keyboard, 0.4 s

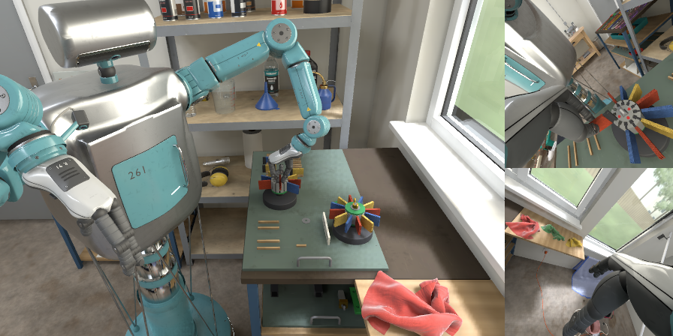R -224 323 340, 0 100 0, 81 0 -58, 96, tips 15 -12 123, 21 106 124, 4 106 125. L 57 600 902, -3 100 0, 100 3 1, 0, tips 15 -38 124, 17 -54 126, 7 -45 63. Base. Camera 1541, -3 52 85, 100 6 0

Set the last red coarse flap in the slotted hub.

L> a1 f5 s1 q2 j2
